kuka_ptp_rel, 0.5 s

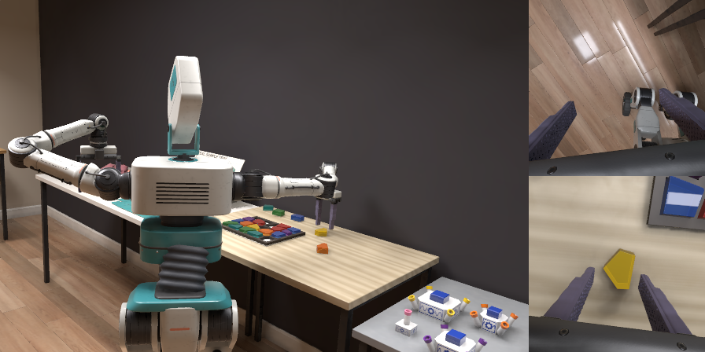R joints 76 75 -69 59 -97 95 41, 426 -644 50, 0 0 -100, 85 53 0, 68. L joints 142 72 -111 121 -61 106 -115, 320 320 227, 0 0 -100, 24 -97 0, 128. Torso joints 279. Base. Camera -1549 9 656, 97 -18 -19, -17 -98 5

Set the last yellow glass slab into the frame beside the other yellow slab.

R: PTP_REL {A1 -2.02, A2 -0.15, A3 -0.41, A4 -0.36, A5 0.76, A6 -2.34, A7 -0.14}
